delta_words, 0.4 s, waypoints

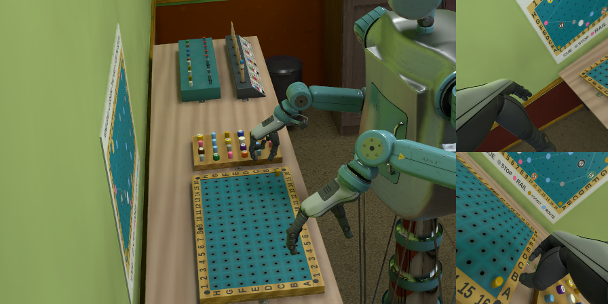R 36 1113 1848, -6 100 0, -99 -6 -8, 18, tips 15 24 124, 15 70 125, 6 45 70. L 127 861 1104, 0 100 0, 97 0 25, 96, tips 15 12 123, 21 -106 124, 4 -106 125. Base. Camera 1189, -3 51 86, 100 6 0

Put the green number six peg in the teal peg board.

R left 138 down 7 away 85 cw 10 open 1t500500500i500500500m500500503 L right 0 B500500500
